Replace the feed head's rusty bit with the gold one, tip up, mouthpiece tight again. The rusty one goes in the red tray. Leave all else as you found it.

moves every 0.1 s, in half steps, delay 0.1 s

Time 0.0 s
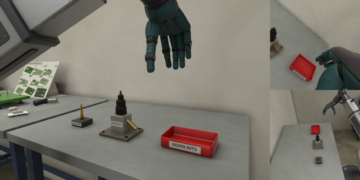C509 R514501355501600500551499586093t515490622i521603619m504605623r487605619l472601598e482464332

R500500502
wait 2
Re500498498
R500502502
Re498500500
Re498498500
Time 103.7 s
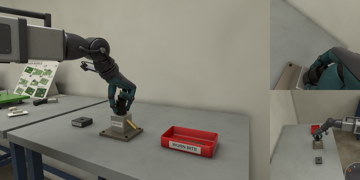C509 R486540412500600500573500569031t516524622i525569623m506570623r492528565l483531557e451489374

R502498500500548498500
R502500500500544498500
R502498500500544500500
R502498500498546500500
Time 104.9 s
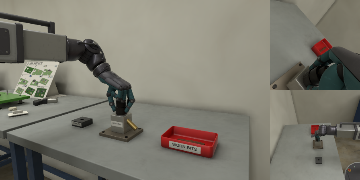C509 R486540412500600500595500469031t510524622i525568623m506570623r492528565l483531557e442489397

R502498498498532500500t511530489i496484496
R502498498498522500500
R502498498500518502500t513530488
R502500500500496500500
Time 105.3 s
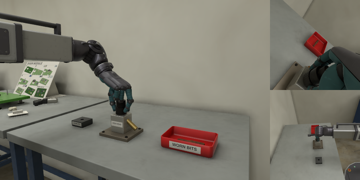C509 R486540412501600500586499448030t509524621i525568623m506570623r492528565l483531557e445489404

Rt515530488
hold
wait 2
R502500500500500502500t510520494i497489498m500490497
R502496500501500504500t502505499i499498499m500498499r500500499l500499500
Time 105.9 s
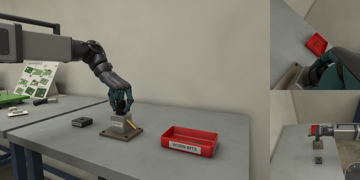C509 R486540412501600500588499453031t511523622i525568623m506570623r492528565l483531557e444490403

R502482500t500499500i500501500m500501500r500501500l500501500
R502462500t500501500i500499500m500499500r499500500l500501500
R500444500t499501500i500499500m500500499r500499500l500500501
R500434500t500499500i500501500m500501500r500500502l500500502
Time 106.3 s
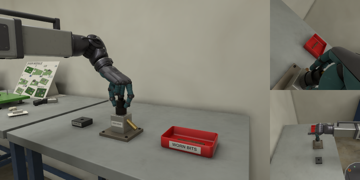C509 R486532412500600500588500453032t511522622i525568623m506570622r492528565l483532556e444483403

R502416502t502496500i499506500m500506500r500500503l500499507
R502402502t503494500i499509500m500509501r499503507l500499507
R500402502t503493500i499511500m500511500r500502506l500500506
R500406502t502491500i500511500m500511500r500502505l500500506
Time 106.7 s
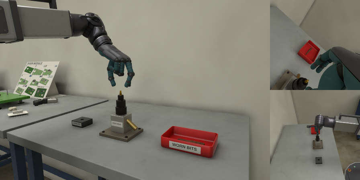C509 R486514412500600500588500453044t513518622i524576623m506577623r492530571l483531563e444470403

R502430502t501490500i500511500m500511500r500501503l500500505
R502452502t501489500i500511499m500511500r500501503l500500504
R502478502t500490500i500510499m500511500
R502494502t500493500m500506500r500500502l500501502
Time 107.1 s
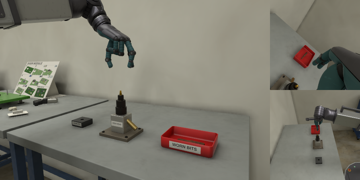C509 R486500412500600500588500453074t515504622i524591622m506593623r492532577l482531568e445456403

Rm500502500
hold
Rl500501501
Rl500501501
